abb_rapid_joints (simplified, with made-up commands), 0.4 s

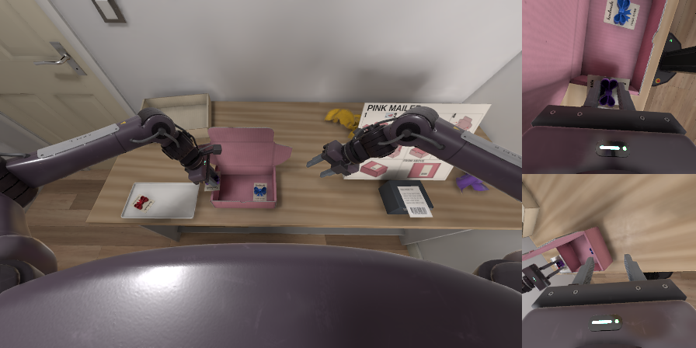R joints 57 70 -69 113 -59 4 148, 446 -191 1022, 13 50 -86, -31 -80 -51, 55. L joints 65 55 -83 104 -69 -7 51, 442 176 959, 2 -26 -97, -99 -10 0, 30. Torso joints 859. Base. Head 0 60. Camera 122 0 1553, 50 0 -87, 0 -100 0
T_ROB_R: MoveAbsJ [57.2,70.0,-69.4,112.7,-59.2,4.4,148.5], v10, fine, tool0;
T_ROB_R: g_MoveTo 55.3;
T_ROB_L: MoveAbsJ [65.4,54.6,-82.8,104.2,-68.6,-7.4,50.8], v10, fine, tool0;
T_ROB_L: g_MoveTo 30.0;
Set_torso [858.9];
Set_base [0.0,0.0,0.0];
Set_head [0.1,60.0];

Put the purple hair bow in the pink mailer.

T_ROB_R: MoveAbsJ [57.2,70.0,-69.4,112.8,-59.2,4.4,148.5], v10, fine, tool0;
T_ROB_L: MoveAbsJ [67.4,38.1,-85.6,99.3,-70.2,-11.0,56.3], v300, fine, tool0;
T_ROB_L: g_MoveTo 27.9;
